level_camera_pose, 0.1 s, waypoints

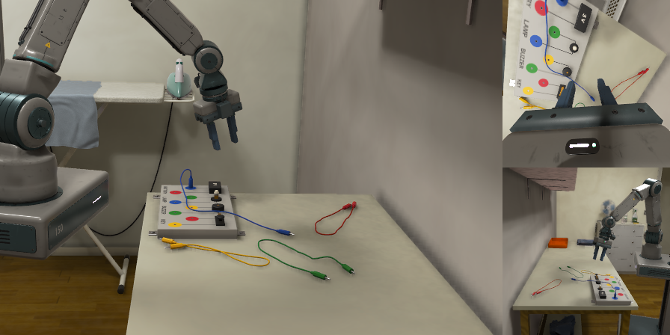R -50 402 1673, 22 96 17, 82 -28 51, 42. Camera 605, 1 27 96, 100 -4 0
R488601668522596517582472551042

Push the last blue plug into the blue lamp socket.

R497604660534594502574473562042
